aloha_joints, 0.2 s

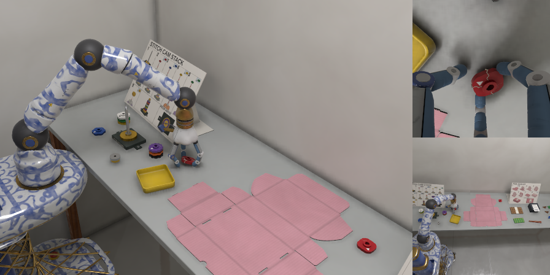R joints 23 35 -12 91 8 56 -36, 494 -261 796, 0 0 -100, 100 -1 0, 53, tips 0 -32 146, 32 16 146, -31 16 146. Torso joints 384. Base. Camera -276 -1291 1719, 54 64 -54, 77 -63 2
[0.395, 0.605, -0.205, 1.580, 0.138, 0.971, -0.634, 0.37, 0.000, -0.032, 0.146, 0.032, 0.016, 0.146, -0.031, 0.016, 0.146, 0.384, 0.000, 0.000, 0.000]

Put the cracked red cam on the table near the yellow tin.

[0.396, 0.606, -0.203, 1.579, 0.136, 0.971, -0.640, 0.44, 0.000, -0.042, 0.147, 0.036, 0.021, 0.146, -0.036, 0.021, 0.146, 0.384, 0.000, 0.000, 0.000]
